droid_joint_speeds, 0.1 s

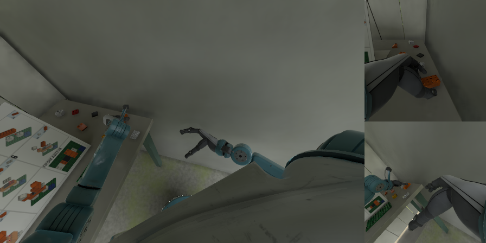R joints -26 32 -8 127 64 -17 35, 354 -140 77, 24 91 -34, 96 -27 -5, 96, tips 15 -12 123, 21 106 124, 4 106 125. L joints 38 5 -40 80 -24 -67 118, 645 96 42, 59 -36 -72, -53 -85 0, 34, tips 15 -13 125, 15 -80 125, 6 -44 75. Torso joints 264. Base. Camera 151 -31 558, 53 -25 -81, -43 -90 0

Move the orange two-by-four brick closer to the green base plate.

[0.00, 0.01, 0.00, 0.00, 0.01, 0.01, 0.00, 0.00, 0.000, 0.000, 0.000, 0.000, 0.000, 0.000, 0.000, 0.000, 0.000, 0.09, -0.06, 0.02, -0.29, -0.01, 0.17, 0.05, 0.65, 0.000, 0.000, 0.000, 0.000, 0.000, 0.000, 0.000, 0.000, 0.000, 0.000, 0.000, 0.000, 0.00]
